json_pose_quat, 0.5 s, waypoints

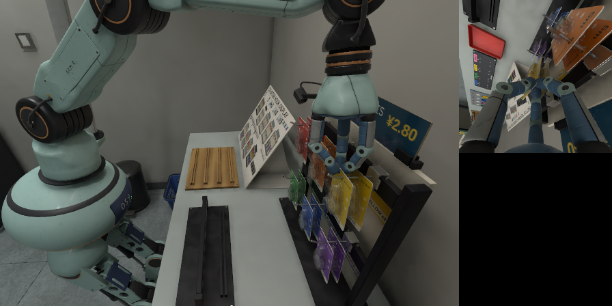R 598 -264 308, 5 -21 -98, 100 -4 6, 0, tips 0 -8 146, 6 4 145, -5 4 146. Base. Camera 400 -563 530, 3 85 -53, 100 -5 -2
{"arm": {"position": [0.598, -0.264, 0.308], "rotation": [0.096, 0.718, 0.687, -0.054], "gripper": 0.000, "thumb": [0.000, -0.008, 0.146], "index": [0.006, 0.004, 0.145], "middle": [-0.005, 0.004, 0.146]}, "base": [0.000, 0.000, 0.000]}

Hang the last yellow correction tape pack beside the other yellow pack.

{"arm": {"position": [0.605, -0.265, 0.307], "rotation": [0.110, 0.719, 0.685, -0.038], "gripper": 0.005, "thumb": [0.000, 0.007, 0.138], "index": [-0.010, -0.006, 0.133], "middle": [0.012, -0.007, 0.133]}}
